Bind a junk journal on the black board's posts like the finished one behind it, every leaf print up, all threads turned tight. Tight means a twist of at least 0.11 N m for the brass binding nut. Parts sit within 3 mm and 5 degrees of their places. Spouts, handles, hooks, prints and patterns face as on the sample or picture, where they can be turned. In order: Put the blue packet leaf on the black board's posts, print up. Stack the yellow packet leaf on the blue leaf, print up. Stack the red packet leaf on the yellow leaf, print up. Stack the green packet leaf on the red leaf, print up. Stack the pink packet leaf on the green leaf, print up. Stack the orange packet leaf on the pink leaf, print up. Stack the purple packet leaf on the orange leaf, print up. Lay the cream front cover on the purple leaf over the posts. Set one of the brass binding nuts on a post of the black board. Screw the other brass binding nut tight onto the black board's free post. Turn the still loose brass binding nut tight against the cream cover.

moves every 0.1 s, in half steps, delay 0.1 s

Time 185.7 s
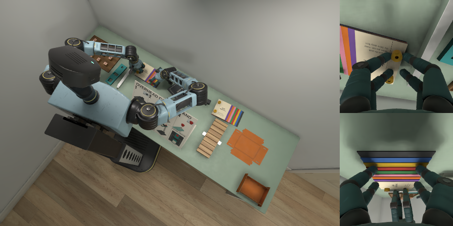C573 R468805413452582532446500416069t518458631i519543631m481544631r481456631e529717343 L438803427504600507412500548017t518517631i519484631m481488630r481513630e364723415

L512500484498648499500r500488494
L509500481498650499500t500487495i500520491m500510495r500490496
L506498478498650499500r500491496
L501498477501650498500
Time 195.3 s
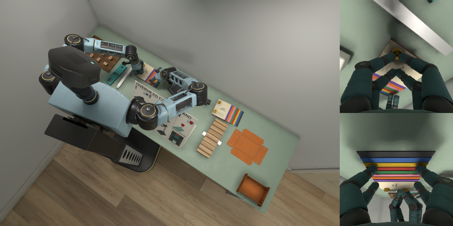C573 R468805413452582532446500416069t518457631i519543631m481544631r481456631e529717343 L440802423507600499518500598004t519511629i519491629m481494631r481504631e366719416

L487508481498654499500i500519490m500526484r500474483
L485508484498654499500t500488494i500520489m500527483r500473482
L482508487498652499500t500487494i500521488m500528482r500472481
L479508490498652499500t500486494i500522488m500529481r500471480
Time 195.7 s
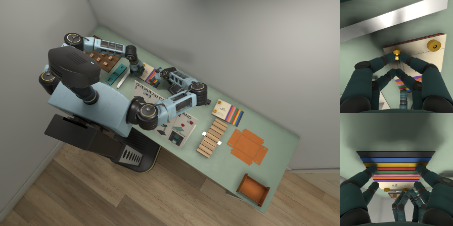C573 R468805413452582532446500416069t518457631i519543631m481544631r481456631e529717343 L438802420504600493586500550004t519511629i519491629m481494631r481504631e366717416

L477508496498652499500t500486493i500523487m500530480r500470479
L479508500497654500500t500485493i500524486m500530479r500469478
L479508506497654500500t500484492i500525485m500531478r500468477
L479508508497652500500i500526484m500532477r500467476
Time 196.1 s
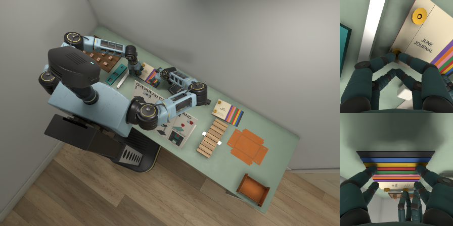C573 R468805413452582531446500416069t518457631i519543631m481544631r481456631e529717343 L434802419497600493595501468004t519511629i519490629m481495631r481504631e367715417

L484508512497652500500t500483491i500527483m500533476r500466475e511488502
L487508515497652500500t500482491i500528482m500534475r500465474e511486502
L490508518499654502500t500481490i500529481m500535473r500464472e511486502
L494508519499654502500e514488502
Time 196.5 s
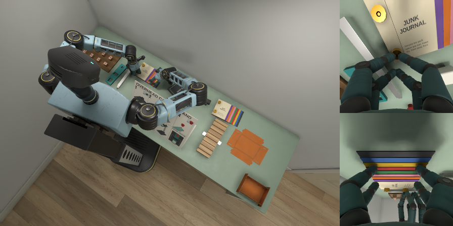C573 R468805413452582531446500416069t518457631i519543631m481544631r481456631e529717343 L431802422492600497538501407004t519511629i519491629m481495631r481504631e368713417

L499508520499654502500t500480489i500531479m500536471r500463470
L504508520499652502500
L508508518499652502500t499479488i500532477m500538469r500462468
L512508516499652502500t499478487i500533476m500538468r500461466
